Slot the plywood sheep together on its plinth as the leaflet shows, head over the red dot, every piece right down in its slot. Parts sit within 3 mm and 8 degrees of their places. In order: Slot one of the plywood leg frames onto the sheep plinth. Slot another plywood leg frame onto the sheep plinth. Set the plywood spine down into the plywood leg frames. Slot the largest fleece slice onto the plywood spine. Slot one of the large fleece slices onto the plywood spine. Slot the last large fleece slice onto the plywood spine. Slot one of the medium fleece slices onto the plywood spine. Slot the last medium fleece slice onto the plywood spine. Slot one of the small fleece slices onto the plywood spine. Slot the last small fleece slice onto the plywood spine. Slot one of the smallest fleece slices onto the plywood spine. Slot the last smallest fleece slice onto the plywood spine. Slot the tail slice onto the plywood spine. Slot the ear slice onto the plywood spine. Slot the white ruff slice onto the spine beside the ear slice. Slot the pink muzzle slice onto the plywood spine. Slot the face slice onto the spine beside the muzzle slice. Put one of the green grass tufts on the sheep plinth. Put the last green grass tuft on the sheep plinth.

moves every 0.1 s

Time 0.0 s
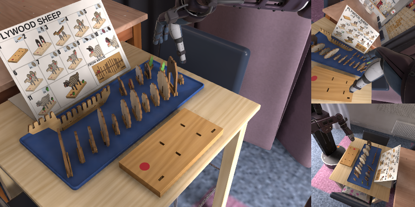C540 R505592406500600500445500584080t513490603i518589604m503590605r489590602l476588586e585561388

R500499499
hold
Ri501500500r500491501l500498501
R499500498m501500500r500464495l502480506
Ri502500500m502500500r502446473l505455497
Rr502455456l506448474
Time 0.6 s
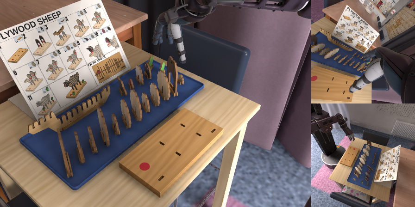C540 R505592406500600500445500584080t513490603i519589604m504590605r489555597l478567591e585561388

Rl504465460
Rr501496480
Rl500499487
Rr500500498l501500498
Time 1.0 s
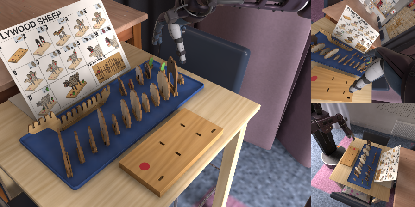C540 R505593406500600500445500584080t513489603i520589604m505590605r492533559l482532553e585561388

Rr500501496l500501498 B504501506
Rr500501497l500501497 B513505520
B526511537
Rr500500499 B536516552
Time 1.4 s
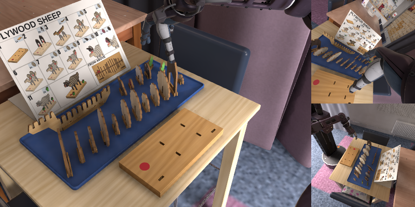C540 R495592405499600500440500580080t513489603i520589604m505590605r492534556l482533550e575561392

B541519561
B541518561
B537516554
B529513543
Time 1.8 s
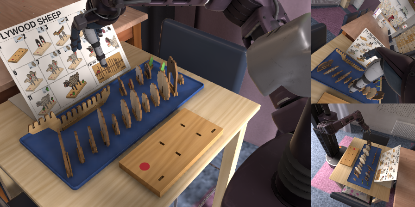C540 R457593400500600500427500569080t513489603i520589604m505590605r492534556l482533550e540561401

B517507525
hold
hold
hold
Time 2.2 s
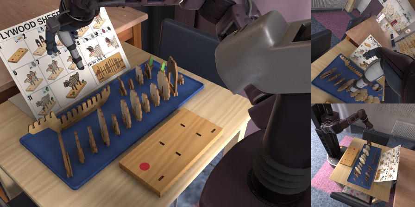C540 R449592397500600500424500565080t513489603i520589604m505590605r492534555l482533550e531561402

hold
hold
R499500499
hold
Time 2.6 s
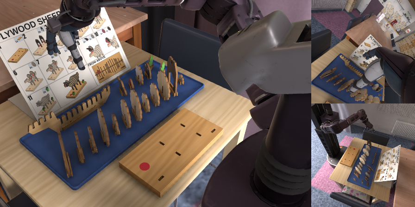C540 R449593397500600500424500565080t513489603i520589604m505590605r492534555l482533550e531561402

hold
hold
hold
hold
R500501496498500500500
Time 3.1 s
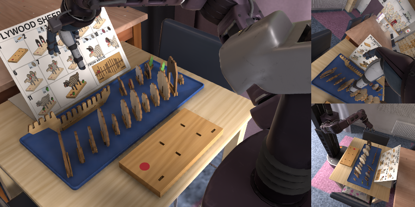C540 R449593397500600500424500565080t513489603i520589604m505590605r492534555l482533550e531561402

R499504492495500501500
R497507487492500501500e500500500
R496509481488500501500e499498498
R495510474483501501500e498499499
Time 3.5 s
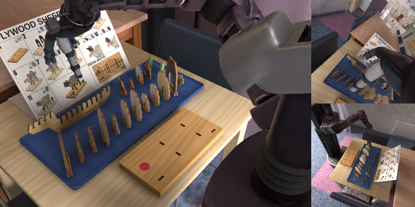C540 R448596391499599485424509565080t513489603i520589604m505590605r492534555l482533550e531561402

R495511469479502501500e498501500
R494511466475503501500e498501500
R494510462471506501500e498502500
R493507458467509501500e498502500
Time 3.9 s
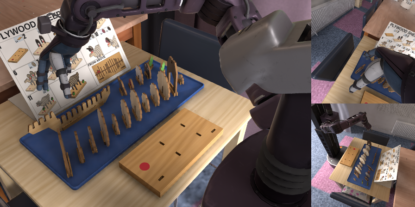C540 R445600373494583445430536561080t513489603i520589604m505590605r492534555l482533550e529561402

R492503456464511500500e497502500
R491498457461514498500e497502500
R489494461458518496500e497502500
R485489466455522494500e497502499
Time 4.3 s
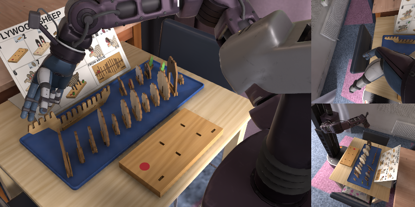C540 R441598357481547414443567548080t513489603i520589604m505590605r492534555l482533550e528562402

R481486474453526492500e497502499
R477485484451530489500e497503500
R474486496451533487500e497503501
R472489508452536485500e497503500
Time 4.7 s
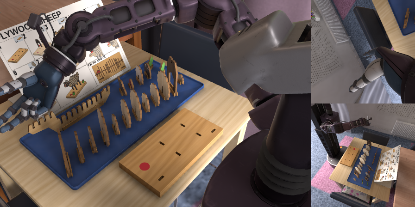C540 R429590353444490417471595509080t513489603i520589604m505590605r492534555l482533550e527563401

R472494519453537483500e497503500
R473499527453537482500e496504500
R476505533454537482500e496504501
R480512537456537481500e496505501
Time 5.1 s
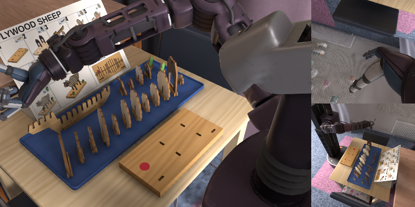C540 R416591370405474482486585449080t513489603i520589604m505590605r492534555l482533550e524565401

R485517537458535481500e496505501
R490521534460533481500
R495525531461531481500
R499528526462530481500e496507501
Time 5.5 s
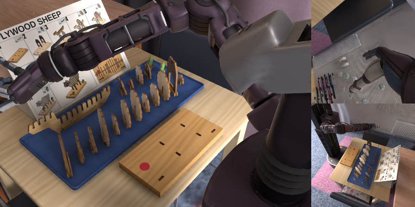C540 R413600384404500529476555420080t513489603i520589604m505590605r492534555l482533550e523566401

R503530521464528481500e496507501
R508532516465526481500e497506501
R511532513465526480500e497507502
R513531510466526480500e497507502
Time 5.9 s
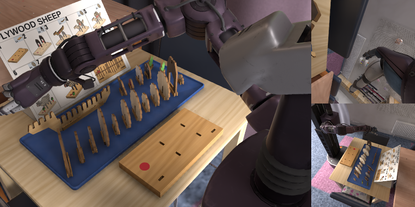C540 R418615392427546550454522414080t513489603i520589604m505590605r492534555l482533550e521569402

R515528506466526480500
R518526503466527480500
R519522501465527480500
R520518500466527480500
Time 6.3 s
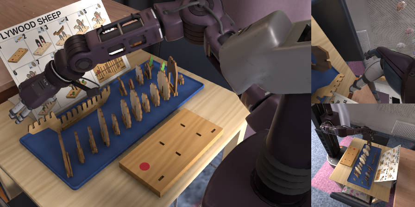C540 R426627393465586538426499433080t513489603i520589604m505590605r492534555l482533550e521573404

R519513498468525481500
R517508497473521483500
R515504496478517485500
R511502496483513489500e502509504
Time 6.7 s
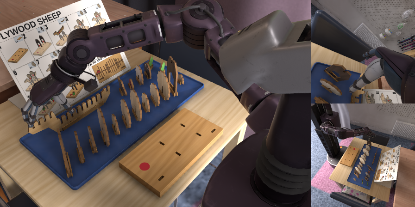C540 R434631391494599509409498457080t513489603i520589604m505590605r492534555l482533550e522577406

R508501496488509492500
R505500497493505495500
hold
hold
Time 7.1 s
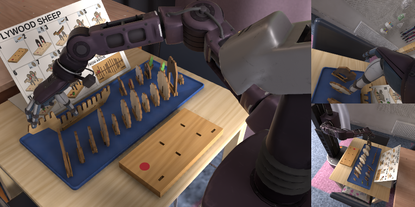C540 R436631390500600500407500464080t513489603i520589604m505590605r492534555l482533550e522579407

hold
R500500499
hold
R500500498
hold
hold
R500499498
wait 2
R500505498500501500500t500510501i500487501m500489500
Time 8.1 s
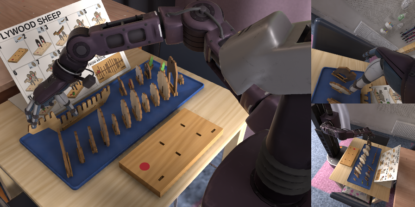C540 R436632390500600500407500464080t513490603i520589604m505589605r492534555l482533550e522579407

R500511498t500512501i500485501m500488500
R500514498t500512501i500487500m500488500
R501513498t500512500i500490500m500488500
R501509498t500512500i500488500m500488500
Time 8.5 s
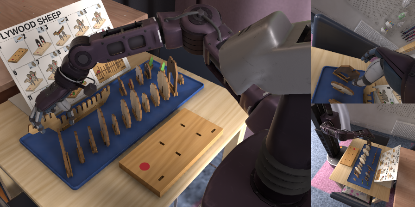C540 R436637390500600500407500464055t513505605i520571605m505573605r492534555l482533550e522581407

Rt500513500i500488500m500488500
Rt500511500i500488500m500488500
Rt500510500i500492500m500488500
Rt500510500m500495500
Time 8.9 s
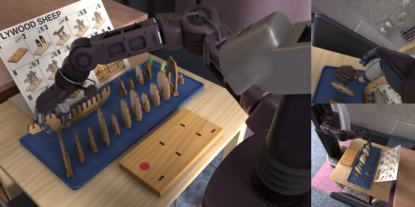C540 R436638390500600500407500464027t513518605i520558605m505559606r492534555l482533550e522582407

Rt500503500i500496500m500494500
Rt500504500
Rt500502499m500497499
R500503499t500502500m500499500
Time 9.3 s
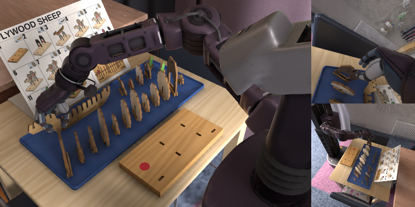C540 R436638390500600500407500464019t513523604i520555606m505555605r492534555l482533550e522582407

R500514499t500503499i500498499m500498499
R500524500t500501500i500499500m500500501
R500527499
R500521499i500501500m500501500
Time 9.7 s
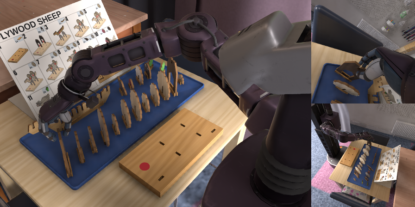C540 R436647390500600500407500464017t513524604i520554605m505555606r492534555l482533550e521586408

R500511498
R500503498
hold
hold
Rt504502501i499498500m499502500
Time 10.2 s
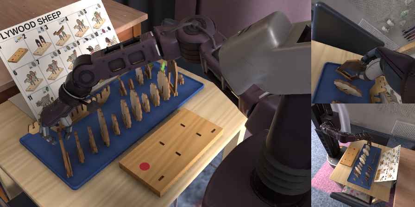C540 R436649390500600500407500464018t513524604i520554605m505555605r492534555l482533550e521588408

Rt504505500i498495499
Rt504505500
Rt503507499i499495499m499501501
Rt502507498i500495498m499500500
